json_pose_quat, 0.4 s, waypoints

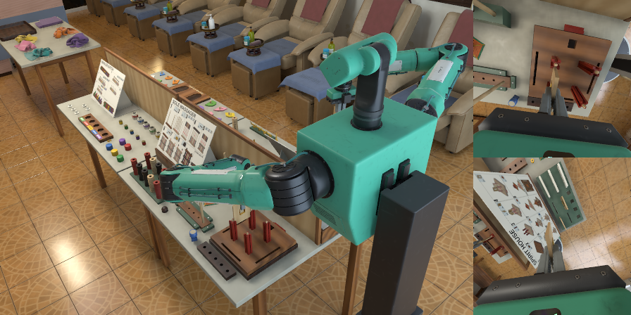R 455 -363 1315, 1 0 -100, -29 -96 -1, 6. L 552 80 1018, 0 0 -100, -100 -2 0, 6. Base. Camera -539 798 2166, 69 -45 -57, -58 -81 -7
{"right": {"position": [0.455, -0.363, 1.315], "rotation": [0.002, -0.989, 0.149, -0.003], "gripper": 0.006}, "left": {"position": [0.552, 0.080, 1.018], "rotation": [0.001, -0.715, 0.699, 0.002], "gripper": 0.006}, "base": [0.000, 0.000, 0.000]}

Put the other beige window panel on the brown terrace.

{"right": {"position": [0.456, -0.363, 1.315], "gripper": 0.000}, "left": {"position": [0.553, 0.080, 0.966], "rotation": [0.002, -0.715, 0.700, 0.001], "gripper": 0.000}}
